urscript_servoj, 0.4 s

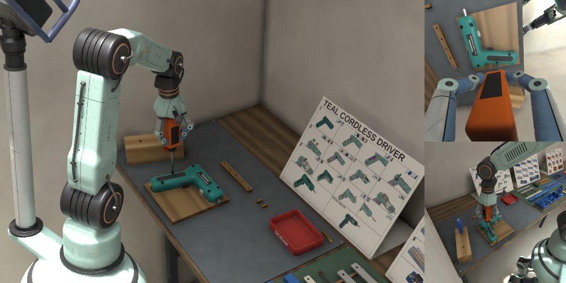R joints -14 0 118 -4 52 -102, 360 89 192, 2 -1 -100, -48 88 -2, 42, tips 0 -30 146, 26 12 146, -23 17 144. Torso joints 256. Base. Camera -714 -932 1263, 63 50 -59, 63 -78 0
servoj([-0.2529, 0.0057, 2.0563, -0.0661, 0.9104, -1.7819])
rq_move(180)
set_thumb([0.000, -0.030, 0.146])
set_index([0.026, 0.012, 0.146])
set_middle([-0.023, 0.017, 0.144])
set_torso([0.256])
set_base([0.000, 0.000, 0.0000])

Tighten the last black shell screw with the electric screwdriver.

servoj([-0.2528, 0.0144, 2.0611, -0.0673, 0.8973, -1.7720])
rq_move(207)
set_thumb([0.000, -0.002, 0.132])
set_index([-0.008, -0.006, 0.125])
set_middle([0.006, -0.004, 0.126])
set_base([0.000, 0.000, 0.0006])
